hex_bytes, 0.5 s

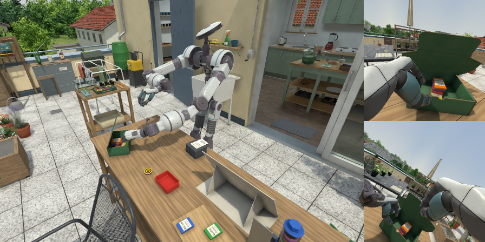R -320 606 1362, -50 80 -35, -65 -61 -45, 0, tips 20 50 153, 30 65 155, 6 63 154. L -432 824 1204, -47 73 50, 85 22 48, 22, tips 21 -29 153, 22 -87 155, 9 -54 93. Base. Camera 934, -1 49 87, 100 2 0

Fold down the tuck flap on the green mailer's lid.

7F0812811800800800FFF8008008008008008008008008007DD81E843800800800D417FF7E5800808815801800800800800800800
